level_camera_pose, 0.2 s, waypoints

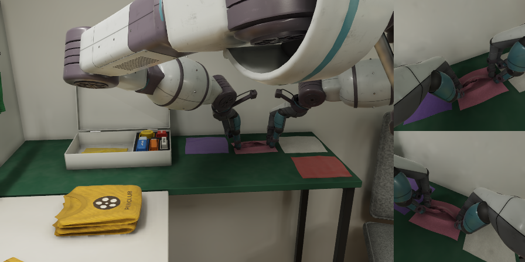R 259 498 1243, -27 96 -6, -11 3 99, 0, tips 22 47 153, 25 70 156, 9 54 93. L 136 498 1230, 28 96 0, 11 -3 -99, 0, tips 21 -48 153, 24 -70 156, 8 -54 93. Base. Camera 519, 0 35 94, 100 1 0
R565625561473596494489503599000t500500500i500500500m500500500 L534625558528596500511497401000t500500500i500500500m500500500 B500500500

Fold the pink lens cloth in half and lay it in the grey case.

R565625560473596493489504599000t499508499i501491498 L534625557528596498510495401001t500495500i501506499m500500499 B499500500
